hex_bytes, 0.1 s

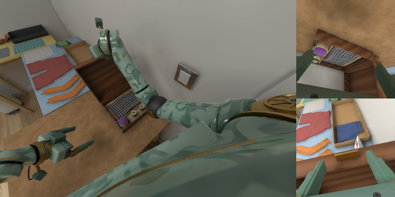R -248 285 490, -58 53 62, 73 0 68, 73. L -300 461 117, 32 76 56, -87 0 50, 110. Base. Camera 620, 0 82 57, 100 0 0

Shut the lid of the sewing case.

8027FE817800800800567800800800800800800000800800800
